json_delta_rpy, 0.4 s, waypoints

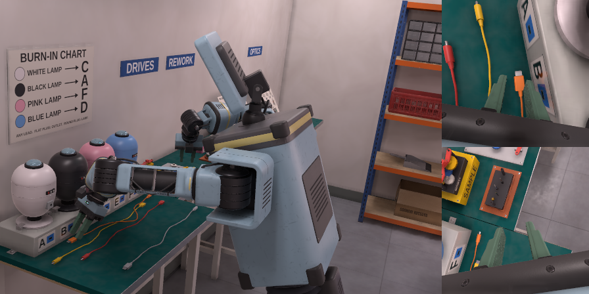R 474 -378 182, 22 -40 -89, -88 -48 0, 34. L 602 164 34, 25 44 -86, 92 -39 7, 29. Base. Camera -322 1352 807, 34 -90 -28, -92 -38 10

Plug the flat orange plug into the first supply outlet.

{"right": {"position": {"x": -0.1, "y": 0.0, "z": 0.0}}, "left": {"position": {"x": -0.9, "y": -4.8, "z": 1.2}, "rotation": {"roll": 0.0, "pitch": 0.0, "yaw": -3.7}, "grip": 0.23}, "base": {"forward": 0.0, "left": 0.6, "turn_left": 0.0}}
